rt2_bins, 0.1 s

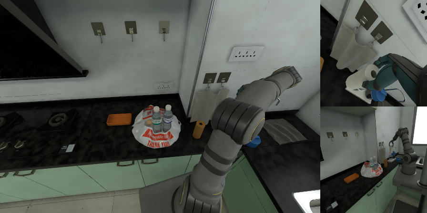R 361 -394 317, 0 1 -100, 96 -29 0, 45, tips 14 12 105, 17 69 105, 3 70 105. Base. Head -16 44. Camera 18 135 728, 69 -20 -69, -28 -96 0

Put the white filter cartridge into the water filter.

0 136 114 121 128 128 120 159 128 128 128 128 128 128 128 128 128 128 128 128 128 128
